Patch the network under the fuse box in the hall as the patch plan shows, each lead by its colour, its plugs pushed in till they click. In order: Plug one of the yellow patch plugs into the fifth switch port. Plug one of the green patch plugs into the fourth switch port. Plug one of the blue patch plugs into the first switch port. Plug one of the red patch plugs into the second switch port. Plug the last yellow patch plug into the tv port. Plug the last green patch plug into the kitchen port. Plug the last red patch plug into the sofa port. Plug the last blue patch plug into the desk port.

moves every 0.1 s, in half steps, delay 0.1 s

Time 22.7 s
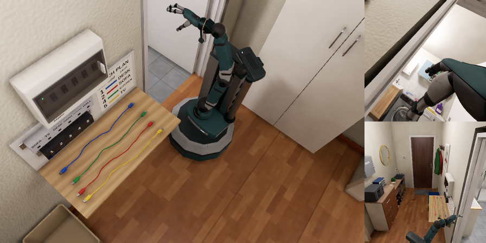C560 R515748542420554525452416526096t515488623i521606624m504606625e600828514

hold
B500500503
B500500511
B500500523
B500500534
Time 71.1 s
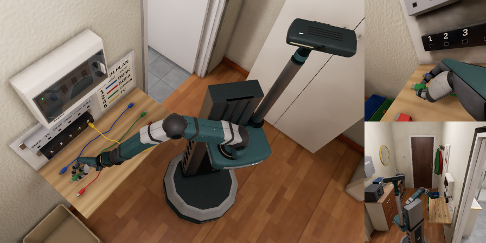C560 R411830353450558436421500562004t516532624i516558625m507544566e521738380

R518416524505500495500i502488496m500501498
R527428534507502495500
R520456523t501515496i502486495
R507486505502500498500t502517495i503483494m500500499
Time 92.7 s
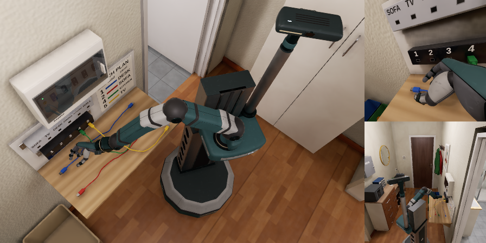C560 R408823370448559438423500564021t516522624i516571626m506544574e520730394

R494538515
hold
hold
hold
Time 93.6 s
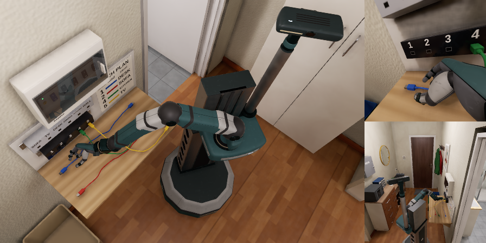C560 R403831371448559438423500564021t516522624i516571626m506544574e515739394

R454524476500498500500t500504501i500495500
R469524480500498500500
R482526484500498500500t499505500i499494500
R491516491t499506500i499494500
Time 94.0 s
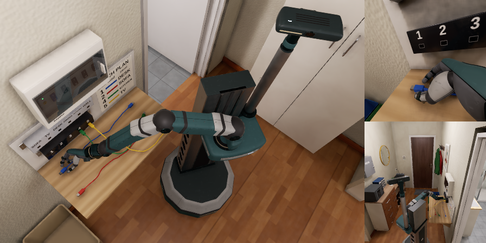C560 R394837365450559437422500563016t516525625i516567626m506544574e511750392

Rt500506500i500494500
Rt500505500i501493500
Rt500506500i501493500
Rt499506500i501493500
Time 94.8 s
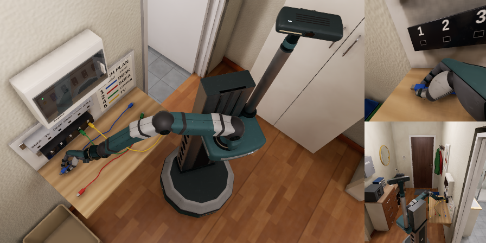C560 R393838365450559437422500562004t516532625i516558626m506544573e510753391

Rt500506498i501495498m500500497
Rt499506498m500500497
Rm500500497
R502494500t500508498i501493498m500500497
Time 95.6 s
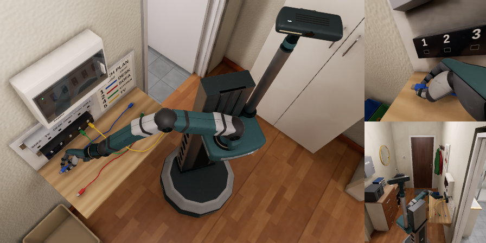C560 R396829363450559436421500562004t516533624i516558626m506544566e512746391

R535432479502496498500t501517494i503483493m500501498
R545438477504494497500t502520493i504480492
R553444476506492497500t502523491i504478490
R555454474505492495500t502525490i503475488m500500499
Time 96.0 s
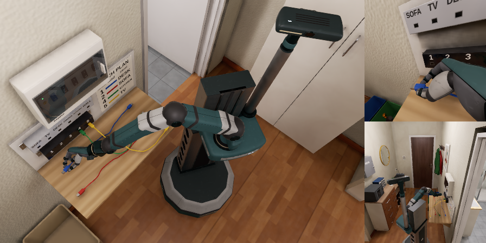C560 R405814359453561436419499558004t516533624i519558626m506545563e520732390

R536474483t504528488i502473486
R513492492502498498500
Rt505524490i503476488
Rt504517494i503483493
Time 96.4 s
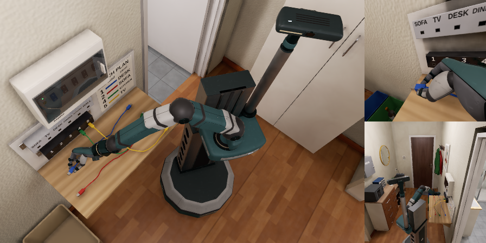C560 R411810356456563436417500556003t515533624i516558625m506545563e526724390

Rt503512496i502488495
Ri502488496
hold
hold
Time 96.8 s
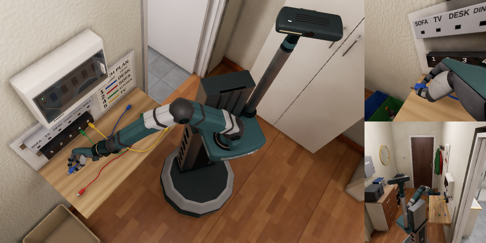C560 R411810356457563436417500556004t517533624i516559626m506545563e526724390

hold
hold
hold
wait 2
B502500498
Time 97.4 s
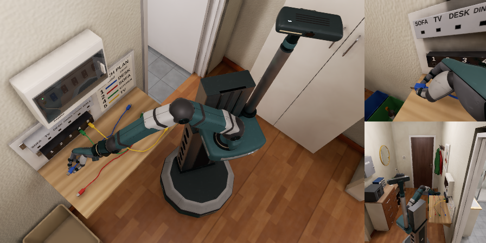C560 R411810356457563436417500556004t517533624i517559626m506545563e526724390

B506500495
Ri502486495 B510500492
B514500489
B518500486
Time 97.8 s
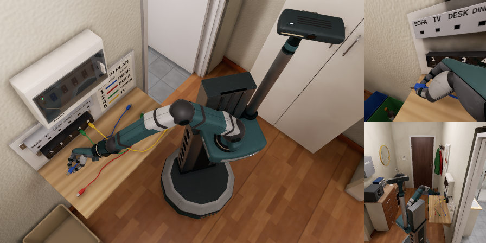C560 R411810356456563436418500557004t517533624i517559626m506545563e526724388

B522500483
B525500481
B528499478
R500500502 B532499475
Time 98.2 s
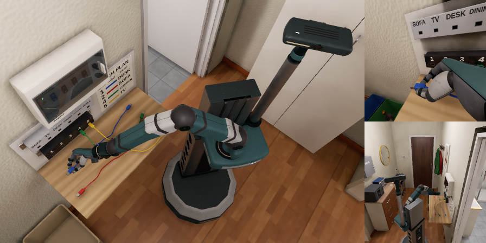C560 R411810356452563439421500562004t517533624i517559626m506545563e527724382

B535499473
B538499471
B542499468
B545499465
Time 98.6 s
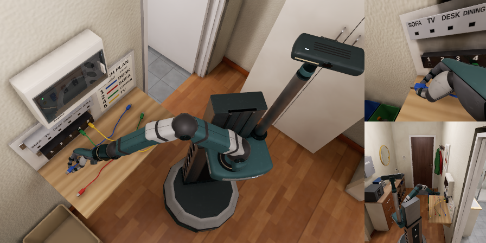C560 R410810357447563443427500568004t517533624i517559626m506545563e529724373

B548498462
R498500502 B551498459
B554498459
B556498457
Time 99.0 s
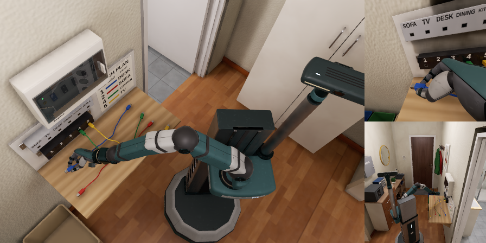C560 R410810357440563450436500577004t517533624i517559626m506545563e529724359

B559497454
B561497452
B562497452
B565497450
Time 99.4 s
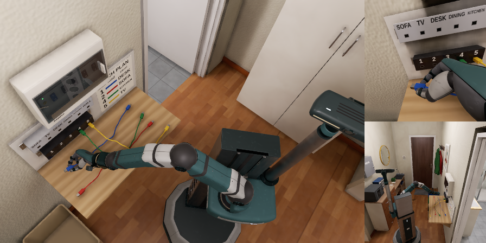C560 R409810358434563459448500585004t517533624i517559626m506545563e528724343

B567497448
B568496447
R500500502 B570496445
B571496446
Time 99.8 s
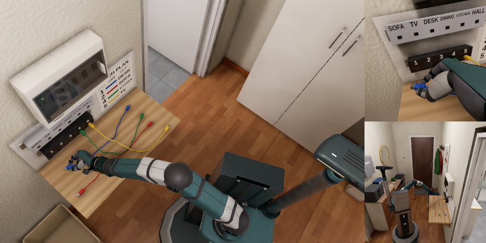C560 R409810359429563469461500592004t517533624i517559626m506545563e524724325

B573496445
B573496444
B574496443
B574496443
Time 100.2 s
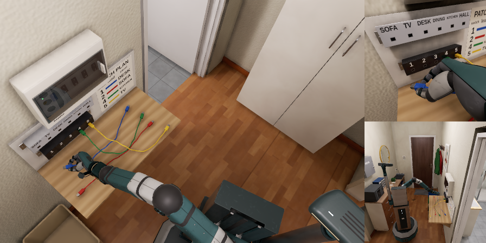C560 R409810359424563484479500598004t517533624i517559626m506545563e516724305

B574496442
B574495442
B575495442
B574496444
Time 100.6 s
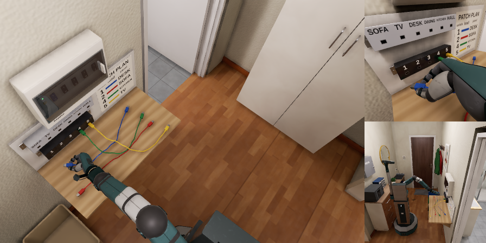C560 R409810360422563498498500600004t517533624i517559626m506545563e504724288

Ri501485495 B574496445
Rt502511497 B573496443
B572496444
Rt501512497i502486495 B571496445
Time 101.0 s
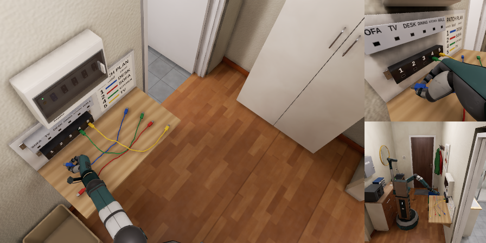C560 R409810360423563512515500599004t517532624i516558626m506545562e490724272

Rt501513496 B569496446
Ri502487495 B569496447
B567496449
B565496451
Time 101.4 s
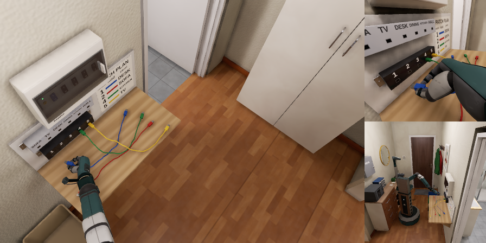C560 R409810361426563525532500595004t518532624i516558626m506545562e474724261

Rt500513496 B563496453
B561497456
B559497458
R500500500i502486495 B557497459
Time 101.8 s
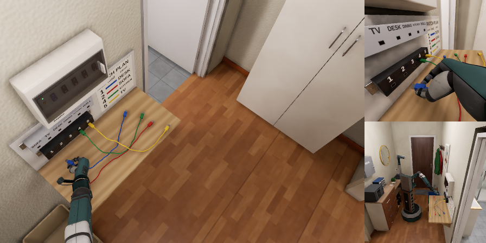C560 R409810362431563535545500589004t517532624i516558626m506545562e458724253

B554498461
Rt501515495i503485494 B551498465
Rt500513496i502487495 B548498465
B545498468
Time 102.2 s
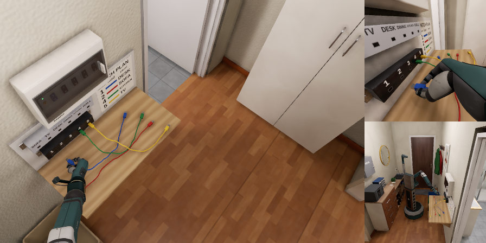C560 R410810363436563545557500582004t517532624i516558625m506545562e443724248

B542499471
B539499474
B536499475
B533499478
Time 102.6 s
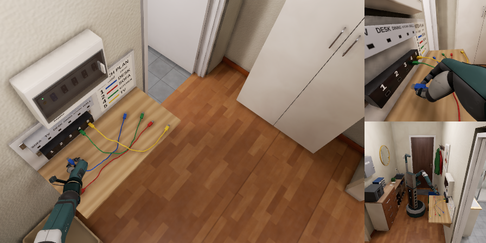C560 R410810363441563551565500576004t517532624i516558625m506545562e431724245

R500500500 B529500481
B525500483
R500500500i503486495 B522500485
Ri502486495 B518500487
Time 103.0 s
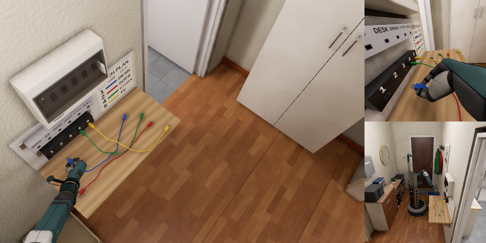C560 R409810363445563554570500571004t517532624i516558625m506545562e422724244

B514500490
B511500491
B507500493
hold
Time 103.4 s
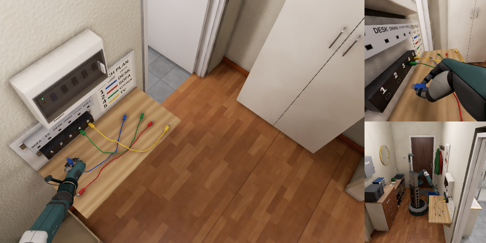C560 R408810363446563556572500569004t517532624i516558625m506545562e417724244

hold
B500500500
hold
hold
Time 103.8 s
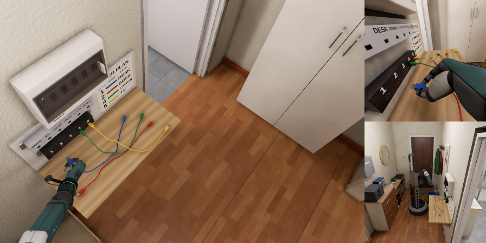C560 R408810363446563556572500569004t517532624i516558625m506545562e417724244

hold
hold
hold
hold
R474506502502494498500
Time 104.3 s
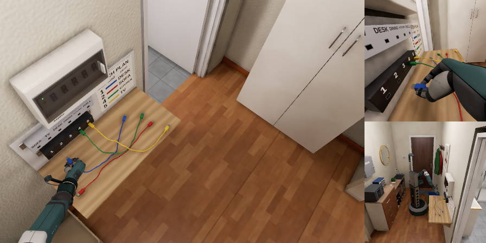C560 R408810363446563556572500569004t516532624i516558625m506545562e417724244

R450510505501490494500
R447512508501488494500
R455508509501490496500
R463504511
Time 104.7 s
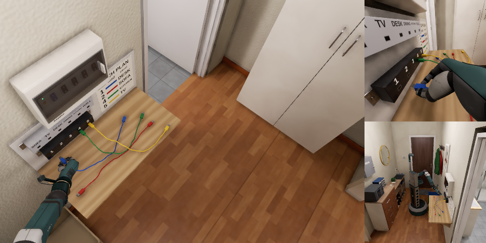C560 R399812364445565553567497574004t516532624i516558625m506545562e414726245

R472502514500496500500
R483500510
hold
hold
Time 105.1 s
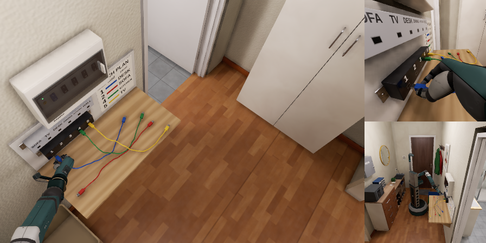C560 R394813367443565551565497576004t516532624i516558625m506545562e412728247

hold
R500500500
hold
hold
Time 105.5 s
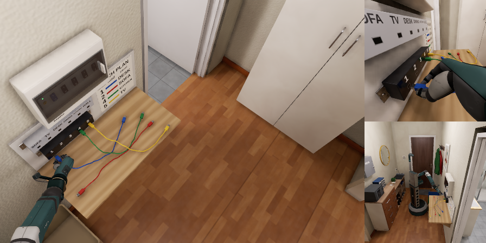C560 R394812367443565551565497576004t516532624i516558625m506545562e411728247

hold
R498500502498500500500
R497500505
R495500505498500500500
R494500503
R494500503
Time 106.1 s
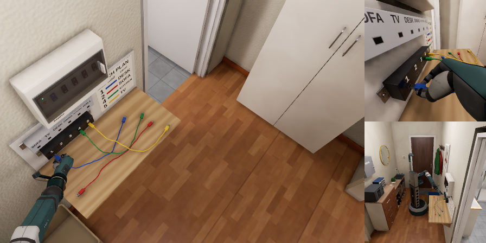C560 R393813367443565550565498576004t516532624i516558625m506545562e411729247

R495500505500500500500
R495500505
R496500503
R496500503500500500500
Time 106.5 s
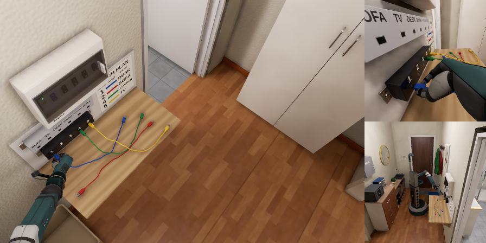C560 R392813368443565550564498577004t516532624i516558625m506545562e411730248

R494500503
R494500503500498500500t501514496i503485494
R492500503t501517495i503482493
Rt502519493i504479491
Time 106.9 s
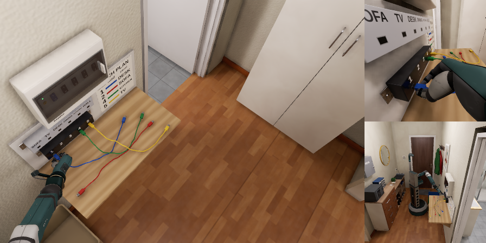C560 R391812369443565550564498577004t516533624i516558625m506545562e410730248

Rt502522492i504477490
Rt503524491i505474488
Rt503527489i505472486
hold
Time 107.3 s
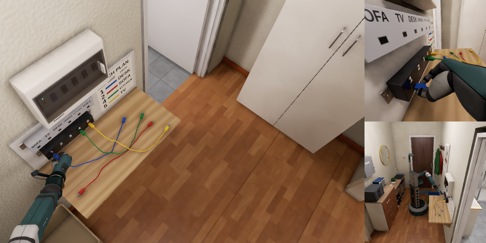C560 R391812369442565549564498577003t516533624i517558626m506545562e410730248

hold
hold
R494500503
R493500505
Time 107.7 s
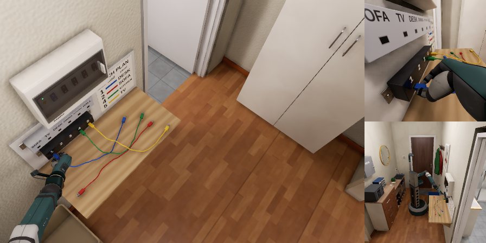C560 R391813369442565549564498577003t516533624i516558625m506545562e410730248

R489500506t503527488i506471485
R487502506500498500500
R483502508t504527489
R481500509
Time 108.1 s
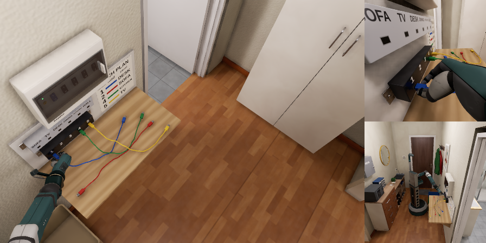C560 R390812370442565549564498577003t515534624i516558625m506545562e410731249

R479500511500498500500
R481502511500498498500
R483502507t504528488i505472486
R479502507502498500500
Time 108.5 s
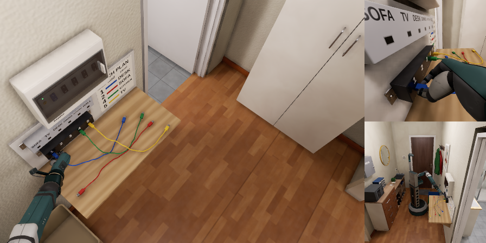C560 R389812371442566548563499578003t514534624i516558625m506545562e410732249

hold
hold
hold
R495504505
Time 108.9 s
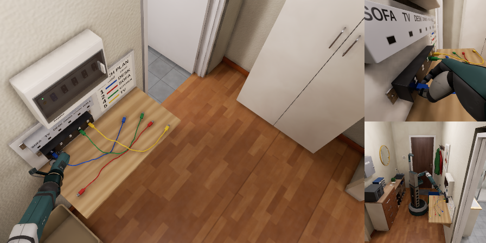C560 R388812371442565548563498578002t512535623i516559626m506545562e409732249

R502504502500500500500
R504502499500500500500
R504502499500500500500
hold
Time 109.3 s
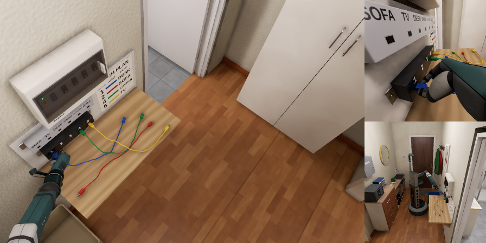C560 R389812370442565549563498577002t514535623i517559626m506545562e410731249

R502500500
R502500500500500500500
hold
hold
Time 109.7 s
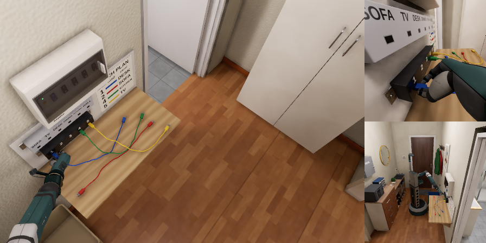C560 R389813370442565549563498577002t514534624i517559626m506545562e410731249

Rt503522491i503476489
R500500502t501509498i501491497
Rt500499500i500501500
R500502500t500498500i500503500
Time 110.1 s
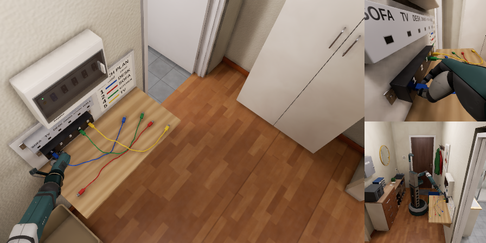C560 R389812371442565549563498577004t514533624i517559626m506545562e410731249

Rt500496500i500505500
R504496497t501489500i500513500m500500502
R523468478500504500500t501489500i499511500m500499507
R546442457502506502500t501494500i498506500m500499509
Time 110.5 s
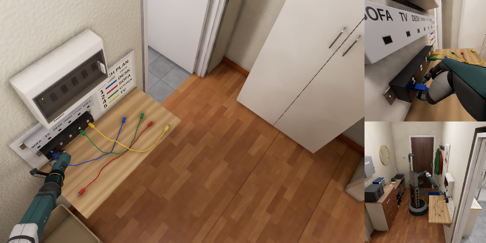C560 R389812370442565549564498577013t514528624i517565626m506545563e410731249

R560448437503510504500t501499500m500499508
R564472424503512506500m500500505
R567490420505514509500
R562498422505514509500
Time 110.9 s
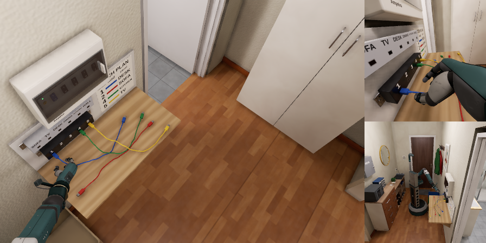C560 R403802356445562556570498571021t515522624i515572626m506543573e415718238

R537502450503510506500m500500501
R512502484
hold
hold
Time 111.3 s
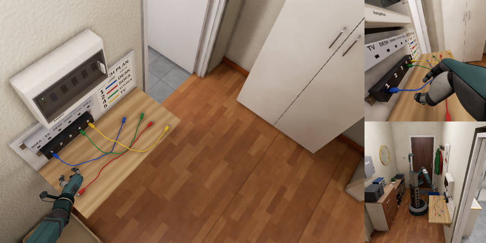C560 R410802347446558560574500567021t515522624i515572626m506543574e417712232

hold
B498500502
B494500505
B490500508
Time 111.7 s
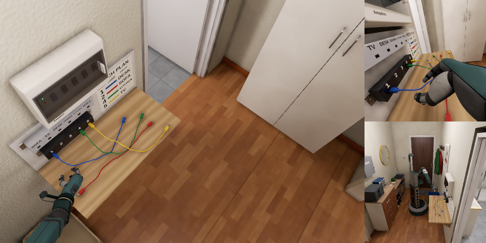C560 R410802347446559560574500567021t515522624i515572626m506543574e417712232

B486500511
B482500514
B478500517
B474500521
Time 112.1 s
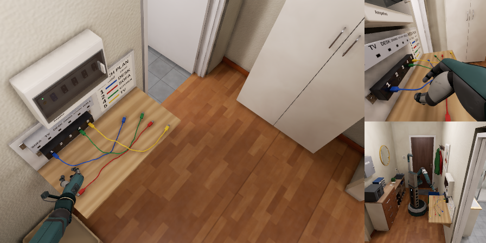C560 R410802347443559558571500570021t515522624i515572626m506543574e422712233

B470499524
B466499528
R500500500 B463499529
B460499531
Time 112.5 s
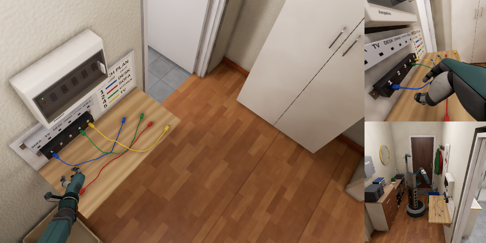C560 R411802347440559554566500575021t515522624i515572626m506543574e431712234

R498500498 B456499535
B452498538
R500500500500500500500 B449498541
B447498542
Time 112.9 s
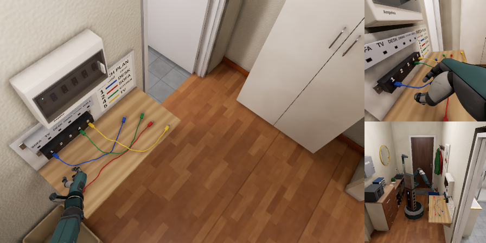C560 R412802346433559546556500583021t515522624i515572626m506543574e444712236

B444498544
B441497547
B439497549
B437497550
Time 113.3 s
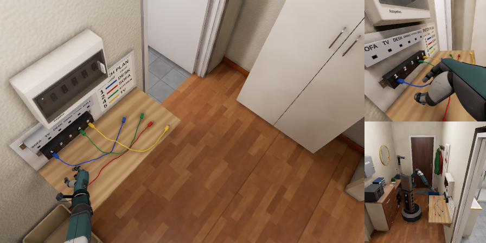C560 R413802346427559536544500590021t515522624i515572626m506543574e460712242

B435497551
B432496553
B430496555
B430496555
